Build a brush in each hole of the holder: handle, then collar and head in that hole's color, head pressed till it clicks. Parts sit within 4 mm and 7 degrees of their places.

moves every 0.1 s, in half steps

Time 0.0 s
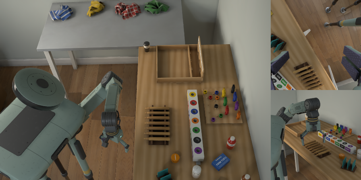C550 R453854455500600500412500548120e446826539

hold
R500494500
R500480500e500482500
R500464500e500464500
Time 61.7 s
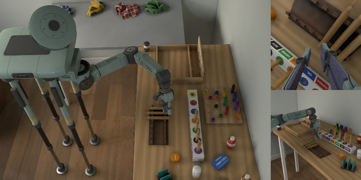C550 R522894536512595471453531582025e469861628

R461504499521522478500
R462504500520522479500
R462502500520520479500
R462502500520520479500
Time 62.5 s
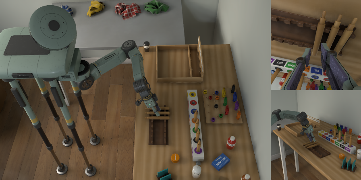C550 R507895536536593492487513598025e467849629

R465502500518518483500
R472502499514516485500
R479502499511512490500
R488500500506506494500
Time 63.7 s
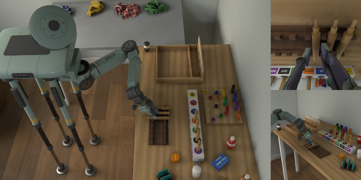C550 R504904536548588498504500600025e468849627

R520534498
R514524499
R511520502498500499485
R507512500
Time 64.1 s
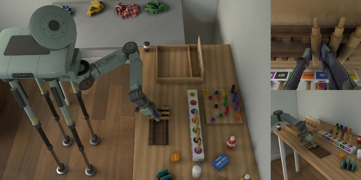C550 R507910536548588498504500600021e469852627

R503506499
hold
hold
R499490502
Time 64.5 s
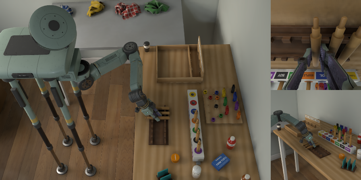C550 R507910536548588498504500600019e469852627

R500476500
R500456500
R503444499499498502500
R515448502492490509500
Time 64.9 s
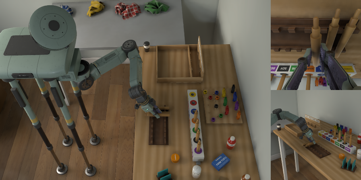C550 R507900535547588497503502600019e468848627

R527460505485482517500
R534474507480480521500
R535484505480480521500
R536486506480478521500
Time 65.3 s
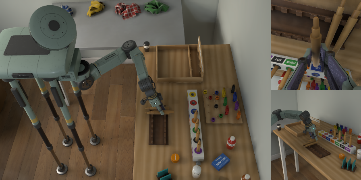C550 R515894537533594491486515598019e468850628

R535486505479478522500
R535486505477478521500
R535486505479480520500
R534488507480478521500
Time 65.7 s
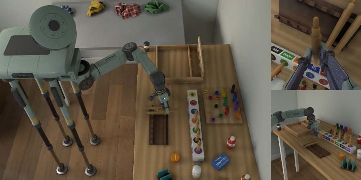C550 R522891538520596480467526591019e469854628

R535486505480478521500
R535486505480478521500
R535486505479478522500
R535488505479478522500
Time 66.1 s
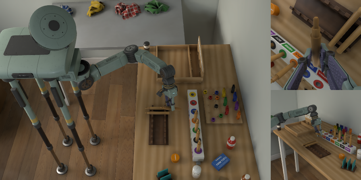C550 R530888539508594467447532579019e470858626

R535490505480480521500
R535490505479478520500
R536488503479478520500
R535492505480478521500
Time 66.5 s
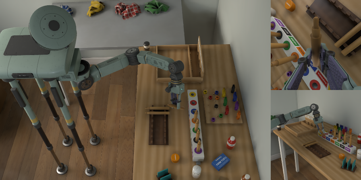C550 R538886540500588453430533564019e472861623

R536492506480478521500
R535494505480478521500
R535496505479480522500
R536496506477478521500
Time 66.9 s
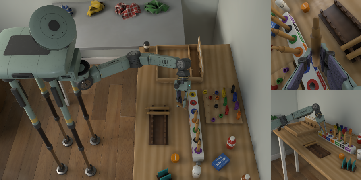C550 R545885541494579440416528546019e474864620

R537494504479478520500
R536494503480478521500
R535496505479478522500
R536494506479478522500
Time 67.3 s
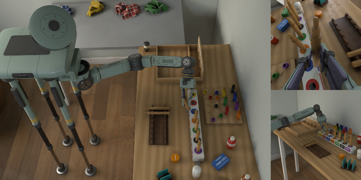C550 R553884542493568427406519528019e475867616

R536494506480478521500
R537494504480478521500
R537496504480478521500
R535496505481480519500
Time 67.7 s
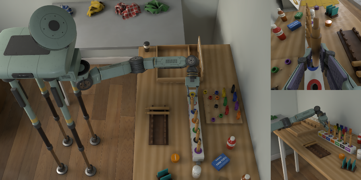C550 R561883543495555417401507510019e477868611

R527496505483482516500
R517504503489488510500
R509512501494494506500
hold
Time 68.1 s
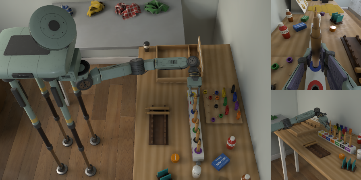C550 R564884544498548413400500502019e477870609

hold
hold
hold
hold
R501504498
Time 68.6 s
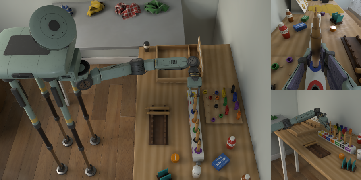C550 R564884544498549413400500502019e477871609

R501506498
R501510498
R500510500
R500512500
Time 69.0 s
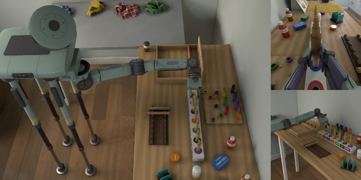C550 R565886544498548413400500502019e478871609

R500512500
R500510500
R500510500
R500510500
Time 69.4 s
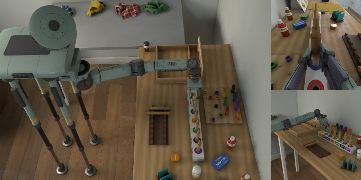C550 R565888544498549413400500502019e477873609

R500512500
R500512500
R500512500
R500510500
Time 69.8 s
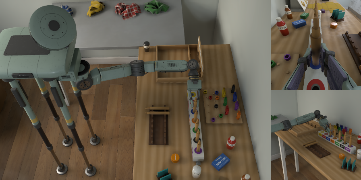C550 R565891544498548413400500502019e477874609

R500510500
R500510500
R500510500
R500510500
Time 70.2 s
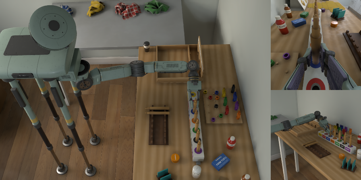C550 R565893544498549413400500502019e477875609

R500510500
R500510500
R500512500
R500512500
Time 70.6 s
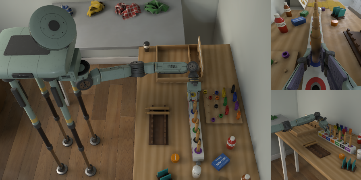C550 R565895544498549413400500502019e477876609

R500510500
R500510500
R500510500
R500510500
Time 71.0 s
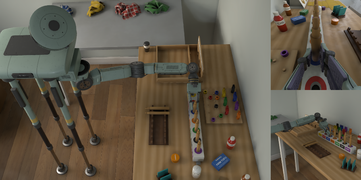C550 R565898544498549413400500502019e477878609

R500510500
hold
hold
R500500500
hold
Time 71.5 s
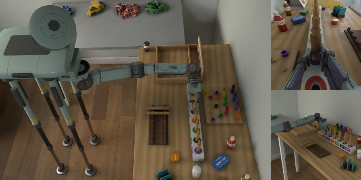C550 R565898544498548412400500502019e477878609

hold
hold
R500502500500500500513
hold
hold
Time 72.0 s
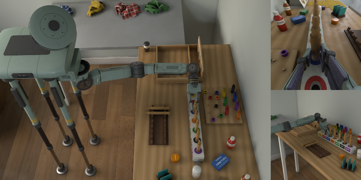C550 R565898544498548413400500502024e477878609

hold
hold
hold
R501498503
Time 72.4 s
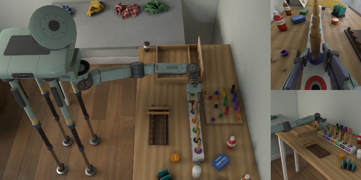C550 R565898544498548413400500502032e477878609

R502496513
R498492527
R494482544504502498500
R487476544509508494492
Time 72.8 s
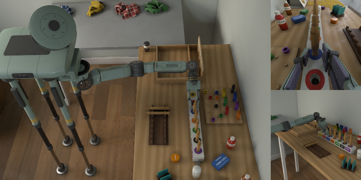C550 R564896549498549413400501503032e476877612

R472484523514514485500
R461498502519520481500
R460500496520522479500
R461498495520522479500
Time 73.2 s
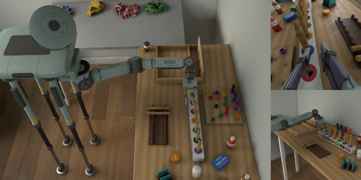C550 R557894552494561421402513517024e474875618

R460498496520522479500
R460498496520522479500
R460498496520522479500
R461498495520520479500
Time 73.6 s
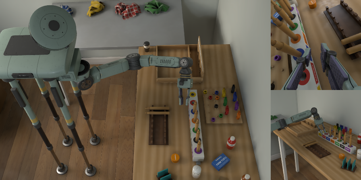C550 R548894551493573432410524535024e471873624

R461500495520520479500
R460500496521522478500
R460498496520522479500
R461498495520522479500
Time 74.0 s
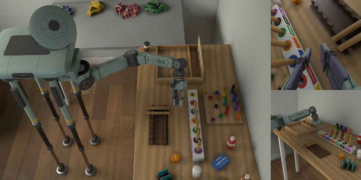C550 R539893550496583445421532553024e468870629

R461500495521522480500
R460500496521522480500
R462500498520520479500
R463500496520520479500
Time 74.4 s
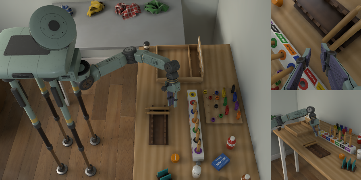C550 R532893549502590457434533568024e466866633

R461502495520522479500
R463502496519522481500
R463502496519520481500
R461504495520520479500
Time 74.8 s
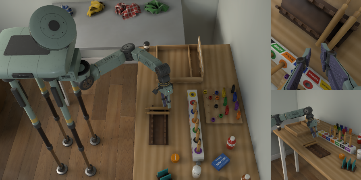C550 R523894548512595471454531583024e464862636

R460504496521522478500
R461502495521522480500
R461502495521520480500
R463504496520520479500
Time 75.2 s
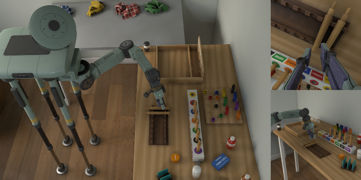C550 R514895547524596484472523593024e463856637

R462504498520522479500
R463502496520522479500
R461502495520522479500
R464502494519520481500
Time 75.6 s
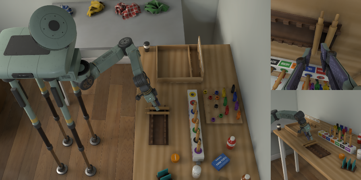C550 R506895546538592493491511599024e461851638

R467502496518518483500
R474502496513514487500
R482502498510508492500
R489502498506504494500
